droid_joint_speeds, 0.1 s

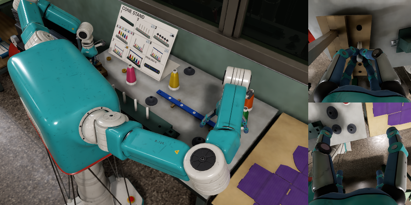R joints 80 95 -64 112 -71 96 -7, 379 -417 342, -1 0 -100, -72 -69 1, 126, tips 0 -73 123, 72 0 123, 0 72 123, -72 0 123. L joints 46 98 -76 127 -101 58 -3, 294 441 96, 1 0 -100, 69 -72 0, 5, tips 0 9 123, 8 0 123, 0 -9 124, -10 0 123. Torso joints 498. Base. Camera -171 -786 1116, 40 56 -72, 81 -59 -1

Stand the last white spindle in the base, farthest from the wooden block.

[0.00, 0.00, 0.00, 0.00, 0.00, 0.00, 0.00, 0.00, 0.000, 0.000, 0.000, 0.000, 0.000, 0.000, 0.000, 0.000, 0.000, 0.000, 0.000, 0.000, 0.16, 0.19, 0.15, 0.15, 0.28, 0.20, -0.06, 1.00, 0.000, 0.000, 0.000, 0.000, 0.000, 0.000, 0.000, 0.000, 0.000, 0.000, 0.000, 0.000, 0.000, 0.000, 0.000, 0.00]
